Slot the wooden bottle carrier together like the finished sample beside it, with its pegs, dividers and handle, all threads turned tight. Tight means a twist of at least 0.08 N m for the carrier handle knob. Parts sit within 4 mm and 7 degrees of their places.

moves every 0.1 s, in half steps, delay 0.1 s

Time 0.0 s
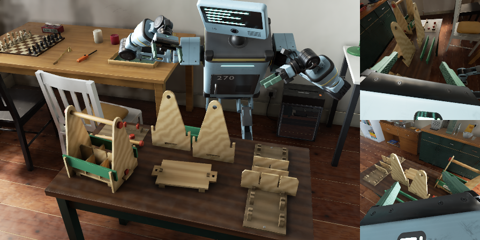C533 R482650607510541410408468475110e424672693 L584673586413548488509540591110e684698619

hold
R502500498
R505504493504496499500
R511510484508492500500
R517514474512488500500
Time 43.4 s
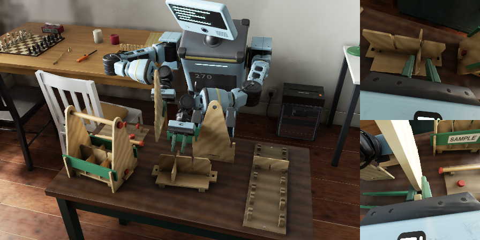C533 R470714591489560420401501515009e406682666 L489722537478564427404500528030e574691597

L507436556500536500500
L508440553500536500500
L510446553500536500500
L512454553500536502500
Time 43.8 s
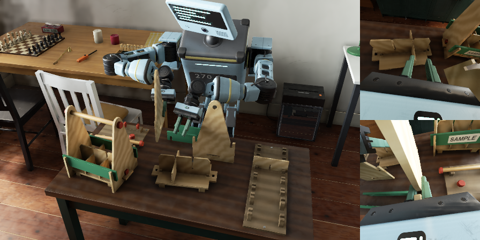C533 R470714591489560420401501515009e406682666 L491708549460564434415500552030e588685593

L516464552500536502500
L520472551498536500500
L524482550498536502500e565496501
L528494550498536502500
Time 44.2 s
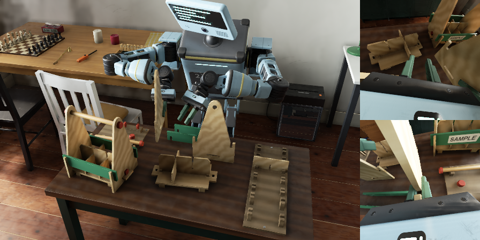C533 R470714591489560420401501515009e406682666 L495701560443563447432500573030e601683592

L532502549498536502500
L536510546497536505500
L541516541497536505500
L546520536499536504500
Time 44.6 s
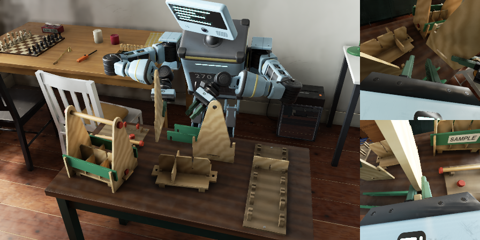C533 R470714591489560420401501515009e406682666 L503702570429560463454500589030e616686593

L550520527501536504500
L558522515500536502500
L563518500498536502500
L570516484500536500500
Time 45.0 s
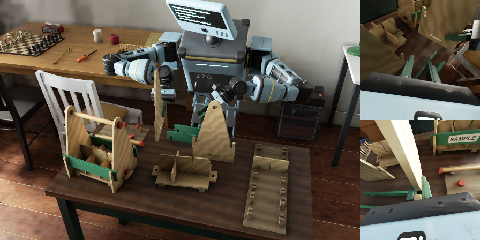C533 R470714591489559420401501515009e406682666 L515706575420558484480500598030e632690598

L574514471500534498500
L568510464500528498500
L553506467500522498500
L525502483500512500500
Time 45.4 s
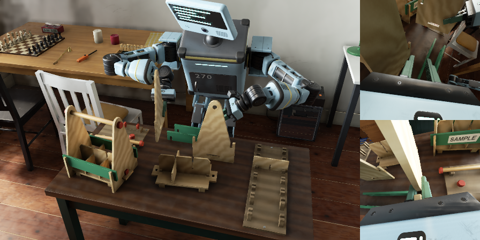C533 R470714591489560420401501515009e406682666 L531709568419559502503500600030e642694603

L506500497
hold
hold
B500501500
B501506499
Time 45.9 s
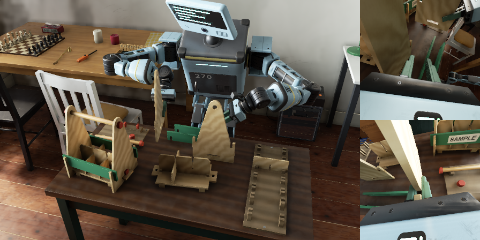C533 R470714591489560420401501515009e406682666 L532709567419559505506500600030e642695603

B501513497
B502521496
B502527495
B502530495
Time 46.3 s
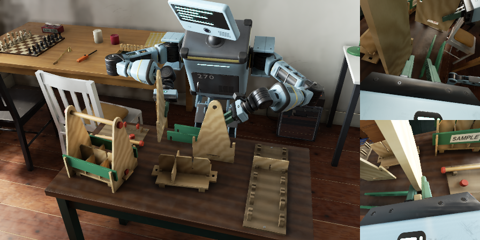C533 R474714589488559420401501515009e411682665 L536709565419559505507500600030e646695600

B503531494
B503530494
B502527495
B502522496
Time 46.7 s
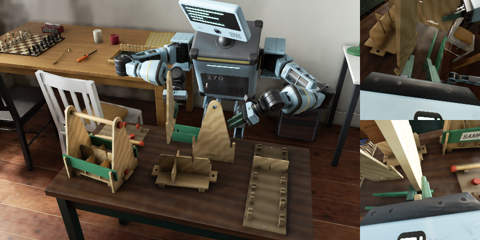C533 R485714586487560421401501517009e423682663 L547709561419559507508500600030e657695594

B501515497
B501508499
hold
hold
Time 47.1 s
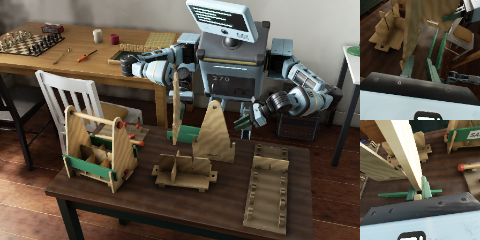C533 R491714584486560421402500518009e429682662 L552709558419559508509500600030e663695591

hold
hold
hold
L504512479500504502506
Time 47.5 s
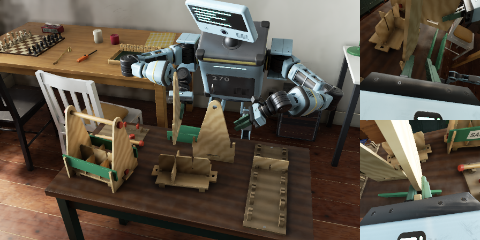C533 R490714584486560421402501518009e429682662 L552709558419559508509500600030e663695591

L506526458500508502500
L510544447500516500500
L512554447498524500500
L506554460500522500500
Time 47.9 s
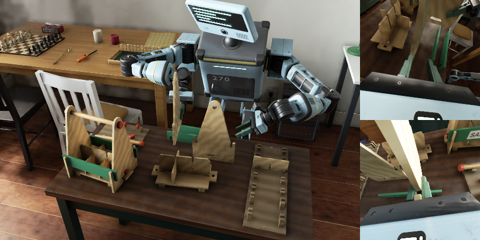C533 R491714584486560421402501518009e429682662 L553714551420558513516500599036e658698589

L499544474500516498500
L497526486498508498500
hold
L502500500500500500500
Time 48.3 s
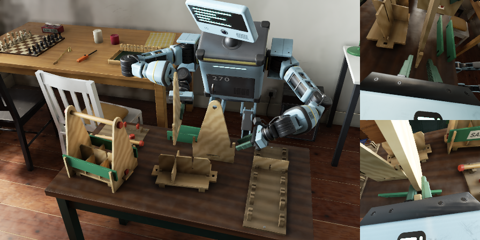C533 R491714584486560421402501518009e429682662 L553724544422558523529500596036e650702587

hold
hold
hold
hold
L485510505
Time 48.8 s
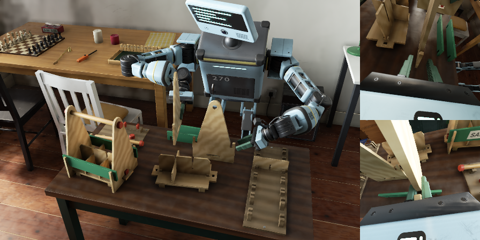C533 R491714584486560421402501518009e429682662 L554724544422558523529500596036e650702587

L469522510
L458530512
L454532513
L456532513500498500500
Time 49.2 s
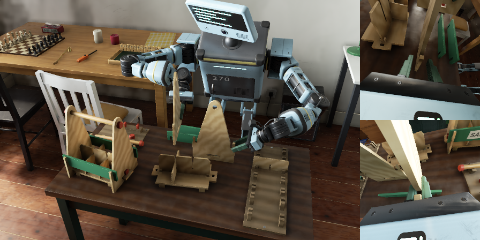C533 R491714584486560421402501518009e429682662 L548728546422558523529500596036e647704587

L460530512
L467524509
L477518507
L486510503
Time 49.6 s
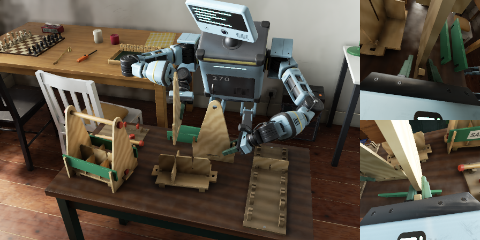C533 R491714584486560421402501518009e429682662 L539734549422558523528500596036e641707586

hold
hold
hold
L502500502500500500464
hold
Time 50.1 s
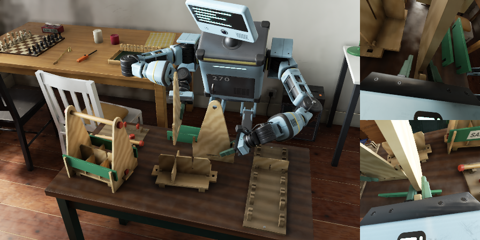C533 R491714584486560421402501518009e429682662 L537735549422558523528500596036e640708586

L500500500
hold
hold
hold
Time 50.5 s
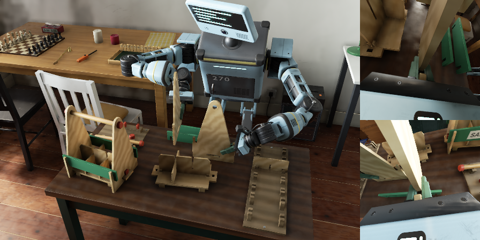C533 R491714584486560421402501518009e429682662 L537735549422558523528500596009e640708586

R486496491 L500482498500498500500
R462494475498498500500 L499454494500494500500
R443494458498496500500 L497428486500484500500
R428498443500496500500 L498418478500474502500
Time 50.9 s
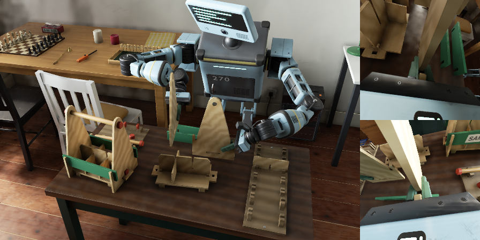C533 R485713580487560421401500517009e428682664 L537729548422559520524500597009e641706586

R427506431e493500518 L499418472498466502500e523452493
R434522423e501504496 L500422467498464502500e522448496
R445536419e508514480 L500430469500464502500
R457546417498502502500e519522462 L502442471500464502500
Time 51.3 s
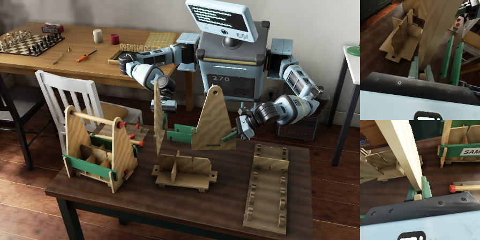C533 R470717565488560421401501515009e427682668 L537712542419558499499500600009e645695584

R467552415e525524452 L504454471500464502500
R475554413498502500500e532524445 L508464470500464502500
R481552422498504500500e532520447 L509478474500464500500
R485540436e530520455 L511484475500462500500
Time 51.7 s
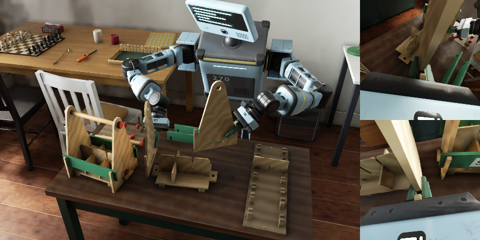C533 R462728546487560421401500517009e431687658 L538703535422558477471500596009e648687584

R494522458 L513492475500464500500
R501510484 L515500475498464502500
R504502497 L516510477498464502500
L514516479500464500500
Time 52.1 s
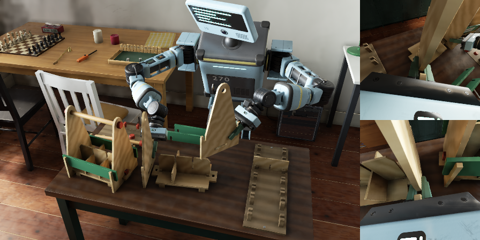C533 R460733539486560421402500518009e436690651 L541702529432558456446500584009e649683584

L511522482500464500500
L507528484500464500500
L502536487500462500500
L496540491500462500500
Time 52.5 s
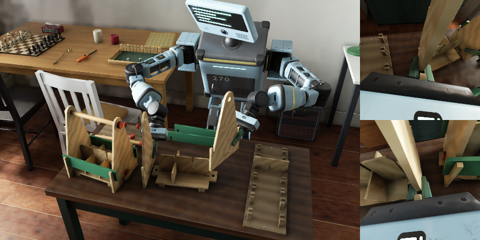C533 R460733539486560421402500518009e436690651 L543708525447559439424500565009e646685584

L492548491498464500500
L489554494498464500500e447524492
L484560499500464500500e440526494
L478564500500464500500e432532497
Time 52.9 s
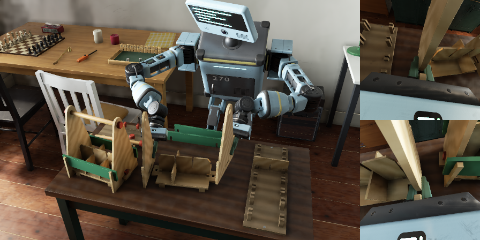C533 R460733539486560421402500518009e436690651 L541719524466558426409500541009e636690582

L476564503500468500500
L478552504498474500500
L487534505498484500500
L494514503
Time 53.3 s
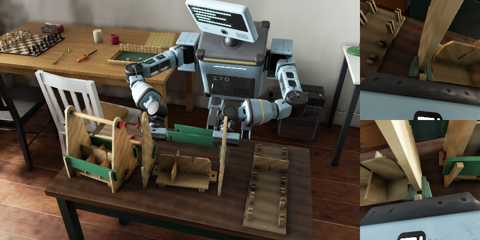C533 R460733539486560421402500518009e436690651 L536732524483558421402499520009e622697582

hold
L500498500500500498500
hold
L500498502
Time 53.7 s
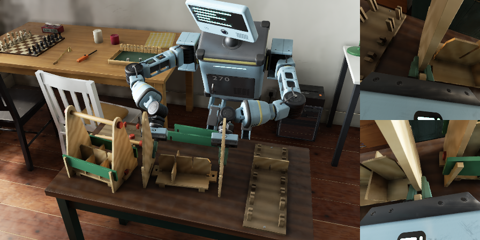C533 R460733539486560421402500518009e436690651 L535733524485559420402500518009e620699583

R500500500 L500500502
R499504496498496500500 L498504500498504500500
R499506494498494498500 L496508501498508500500
R501508496500494498500 L496510501498508500500
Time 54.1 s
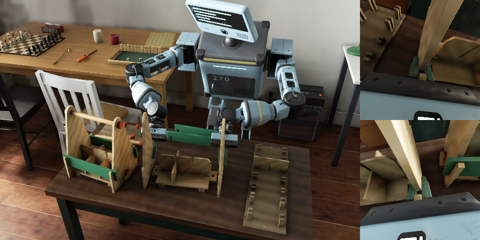C533 R460733538487560421401500516009e436690651 L535734524483558420402500521009e620699583

R506506499500494500500 L494508501500506500500
R508504500 L494504501
R506502501498498500500 L494500501
R508500498 L493500504
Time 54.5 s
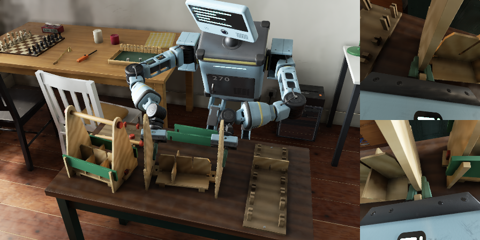C533 R461735538490560420401501513009e436691651 L534735524481558421403500524009e621700583

R508500500 L493500504
R507500503 L494500503
R505500503 L497500505
R506500501500502500500 L494500503
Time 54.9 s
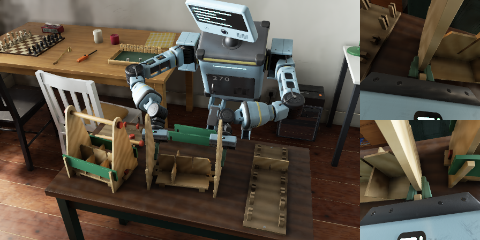C533 R463735538490560420401501512009e436691651 L533735525481558421403500524009e620700583

R508500498 L492500502500498500500
R510500498500504498500 L490500502500496502500
R514500497500504498500 L486500503500496502500
R516498497500502498500 L486500501500498502500
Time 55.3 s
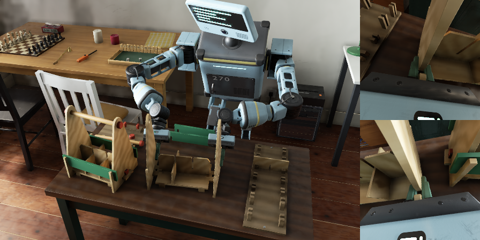C533 R464735538488560421401501516009e437692650 L531735526483558421402500521009e618700583

R515498495500500498500 L486500501498498502500
R515498495500500498500 L484500503
R516498497 L482500503
R516498499 L484500503e489490498
